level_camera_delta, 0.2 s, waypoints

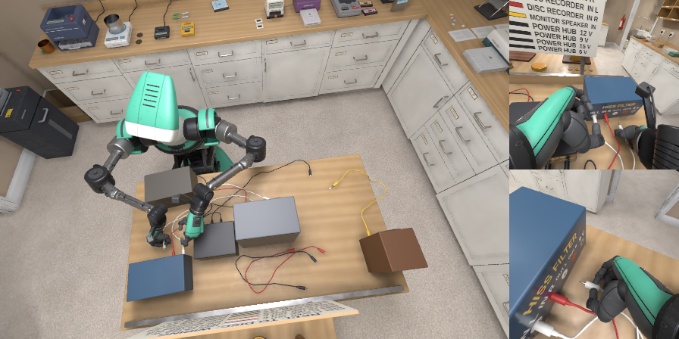R -470 1081 131, 34 87 -36, -94 30 -17, 1, tips 18 35 106, 19 56 108, 7 46 62, -10 43 56, -22 42 51. L -355 943 155, -68 71 -17, -25 -2 97, 15, tips 17 -26 106, 17 -68 108, 6 -43 74, -10 -40 66, -21 -39 60. Base. Camera 1110, -5 90 43, 100 5 0

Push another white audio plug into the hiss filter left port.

R500500500500500500499t501511495i502489493m500500500r500499499l500500500 L473497453498504503501t499500500i500500500m500500500r500500500l500500500 B500500500
